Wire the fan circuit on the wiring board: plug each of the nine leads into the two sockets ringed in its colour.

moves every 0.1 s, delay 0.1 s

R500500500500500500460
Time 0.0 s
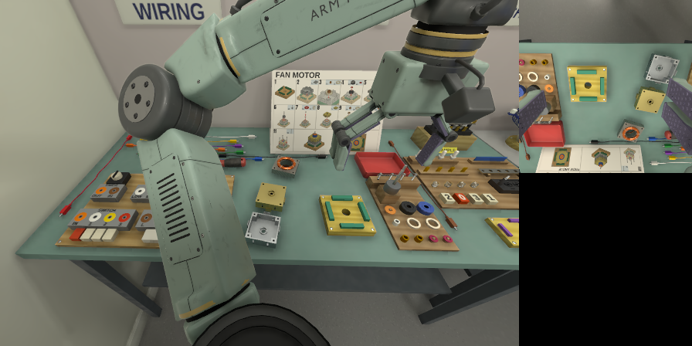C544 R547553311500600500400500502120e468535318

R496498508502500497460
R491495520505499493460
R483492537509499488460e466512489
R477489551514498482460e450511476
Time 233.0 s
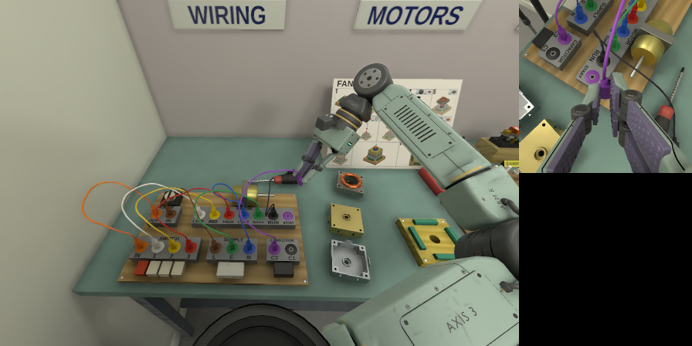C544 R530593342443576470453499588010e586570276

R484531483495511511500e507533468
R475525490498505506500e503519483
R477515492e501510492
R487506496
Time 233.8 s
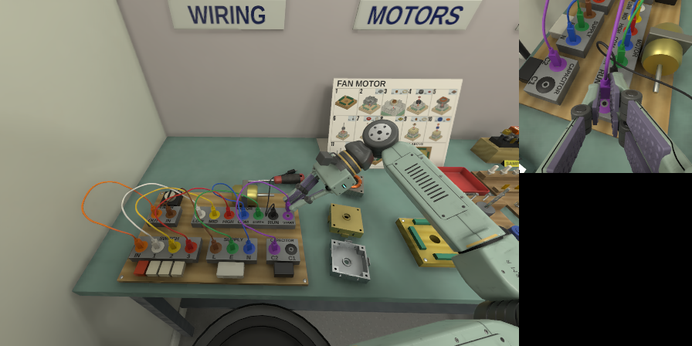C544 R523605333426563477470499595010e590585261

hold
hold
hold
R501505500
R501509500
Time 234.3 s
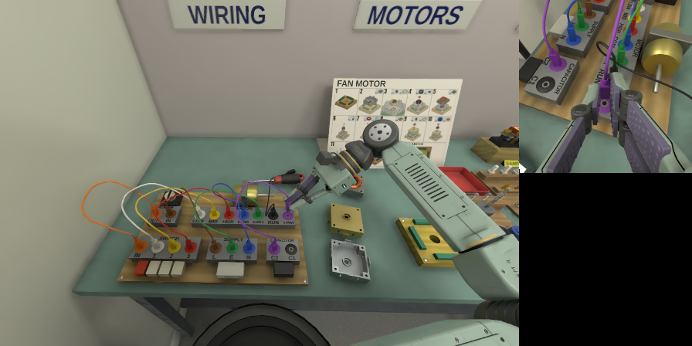C544 R523605333426563477470499595010e590584261

R501511500
R500509500
R500507500
R500504500
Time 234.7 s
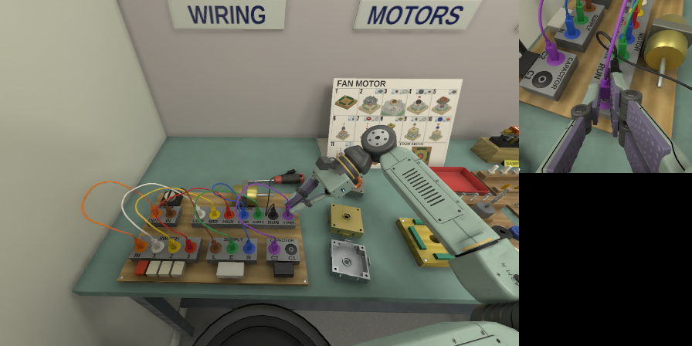C544 R523609333426563477470499595010e590587261

hold
R500502500
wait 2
R500503501
R501504501500500499500
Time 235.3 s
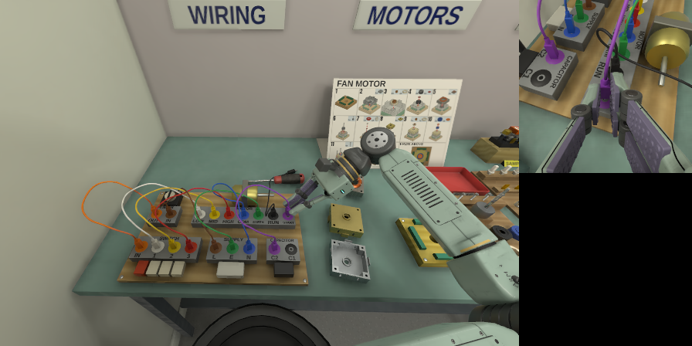C543 R523610333425563477470499595010e590587261

R501504501500501498500
R501504501501501496500
R502504501502500493500
R502504502503500491500
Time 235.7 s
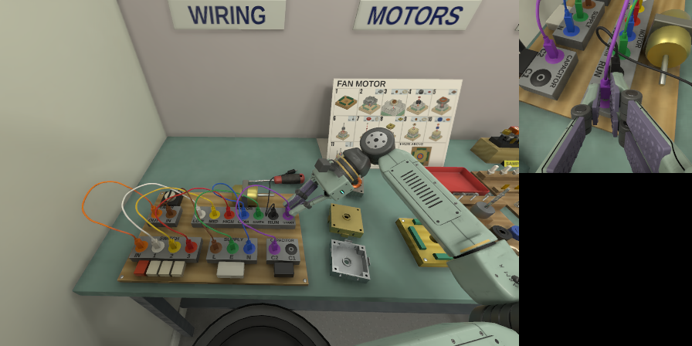C543 R523610333426564477470500595010e590587261

R501505501504500489500
R501506501504500489500
R501508501502501492500
R500510501
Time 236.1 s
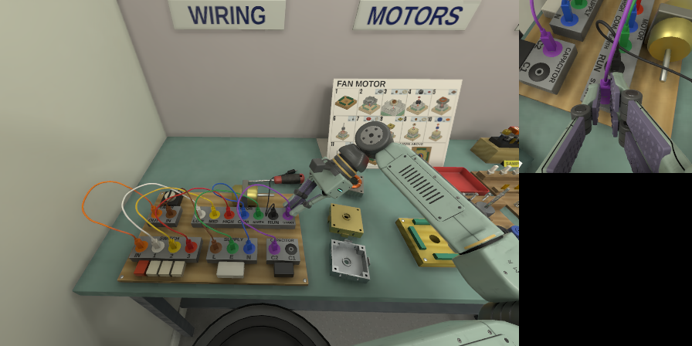C543 R523610333435573480470499595010e591582261

hold
hold
hold
R500502501
R500498501
